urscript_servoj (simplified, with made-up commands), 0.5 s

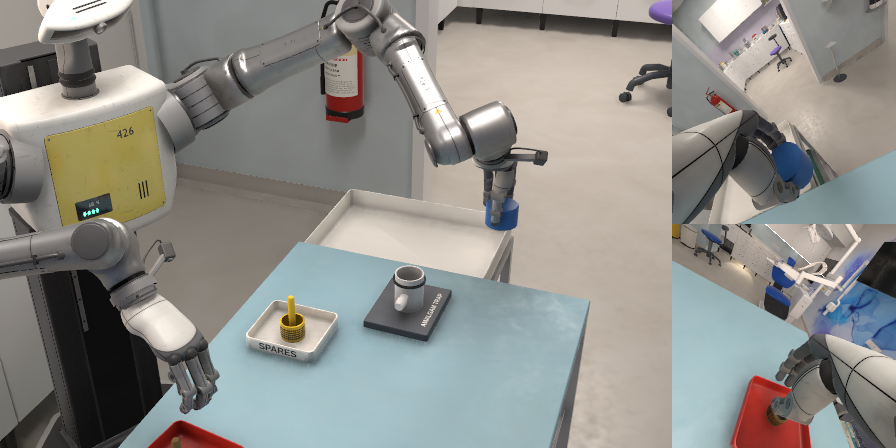R joints 81 63 -66 104 -118 68 -122, 666 -159 125, 11 1 -99, 99 11 11, 24, tips 15 31 134, 25 71 135, 6 72 135, -11 71 131. L joints 114 63 -129 82 106 -96 147, 647 513 158, 0 0 -100, 54 -84 0, 50, tips 13 -18 134, 25 -85 135, 7 -83 135, -11 -77 131. Torso joints 627. Base. Camera 1501 -565 911, -67 54 -50, 64 77 -2
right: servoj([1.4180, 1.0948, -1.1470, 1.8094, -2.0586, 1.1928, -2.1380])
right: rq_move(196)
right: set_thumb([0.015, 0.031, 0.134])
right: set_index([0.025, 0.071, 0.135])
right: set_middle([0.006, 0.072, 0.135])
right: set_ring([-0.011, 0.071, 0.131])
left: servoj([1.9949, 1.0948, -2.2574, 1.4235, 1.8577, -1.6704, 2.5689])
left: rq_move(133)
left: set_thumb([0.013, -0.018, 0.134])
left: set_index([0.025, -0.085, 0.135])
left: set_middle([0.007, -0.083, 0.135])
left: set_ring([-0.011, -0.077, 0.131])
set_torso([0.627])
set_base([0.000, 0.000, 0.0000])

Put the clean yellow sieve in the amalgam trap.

right: servoj([1.4831, 0.9259, -1.1485, 1.9056, -2.0818, 1.2694, -2.0485])
right: set_index([0.025, 0.072, 0.135])
right: set_middle([0.006, 0.070, 0.135])
left: rq_move(170)
left: set_thumb([0.017, -0.065, 0.117])
left: set_index([0.022, -0.054, 0.127])
left: set_middle([0.007, -0.069, 0.132])
set_base([0.000, 0.000, -0.0003])
